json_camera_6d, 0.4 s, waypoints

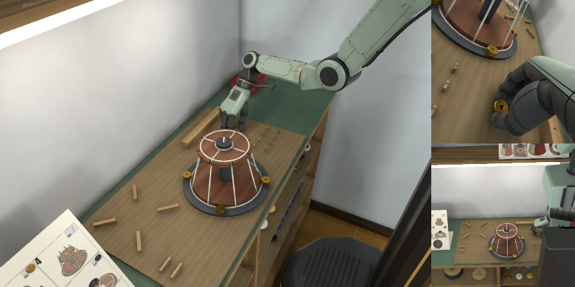R 80 -55 1244, 5 77 64, -71 47 -52, 21, tips 20 36 148, 31 77 150, 7 77 149, -13 49 71. Base. Camera 779, -5 -77 -63
{"arm": {"position": [0.080, -0.055, 1.244], "rotation": [0.699, 0.428, -0.573, -0.713, 0.473, -0.517], "gripper": 0.021, "thumb": [0.020, 0.036, 0.148], "index": [0.031, 0.077, 0.150], "middle": [0.007, 0.077, 0.149], "ring": [-0.013, 0.049, 0.071]}, "base": [0.000, 0.000, 0.000]}

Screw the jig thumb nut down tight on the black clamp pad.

{"arm": {"position": [0.075, -0.076, 1.202], "rotation": [0.704, 0.414, -0.576, -0.708, 0.474, -0.524], "gripper": 0.007, "thumb": [0.021, 0.046, 0.146], "index": [0.030, 0.072, 0.148], "middle": [0.007, 0.071, 0.147], "ring": [-0.013, 0.050, 0.068]}, "base": [0.000, 0.000, 0.000]}
